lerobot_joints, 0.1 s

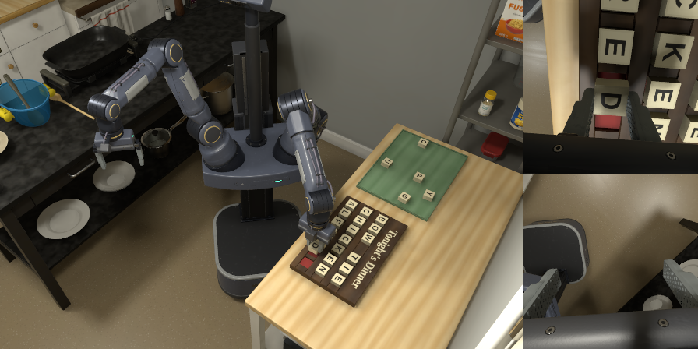R joints 60 -4 29 84 -15 89 -33, 312 -466 298, 0 0 -100, 0 -100 0, 110. L joints -40 56 -51 80 23 61 129, 549 131 64, 0 0 -100, 70 71 0, 33. Torso joints 500. Base. Camera 1422 -132 1338, -69 7 -72, 12 99 -2
{"right_j1.pos": 60.4, "right_j2.pos": -4.4, "right_j3.pos": 28.7, "right_j4.pos": 83.7, "right_j5.pos": -14.9, "right_j6.pos": 89.5, "right_j7.pos": -32.8, "right_grip.pos": 100, "left_j1.pos": -39.7, "left_j2.pos": 56.2, "left_j3.pos": -50.6, "left_j4.pos": 79.7, "left_j5.pos": 22.9, "left_j6.pos": 60.8, "left_j7.pos": 128.5, "left_grip.pos": 30, "t1.pos": 500.3, "forward.pos": 0.0, "left.pos": 0.0, "turn_left.pos": 0.0}

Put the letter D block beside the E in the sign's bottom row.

{"right_j1.pos": 60.4, "right_j2.pos": -4.4, "right_j3.pos": 28.7, "right_j4.pos": 83.7, "right_j5.pos": -14.8, "right_j6.pos": 89.5, "right_j7.pos": -32.8, "right_grip.pos": 100, "left_j1.pos": -39.8, "left_j2.pos": 56.4, "left_j3.pos": -50.6, "left_j4.pos": 79.9, "left_j5.pos": 22.9, "left_j6.pos": 60.3, "left_j7.pos": 128.5, "left_grip.pos": 22, "t1.pos": 500.3, "forward.pos": 0.0, "left.pos": 0.0, "turn_left.pos": 0.0}
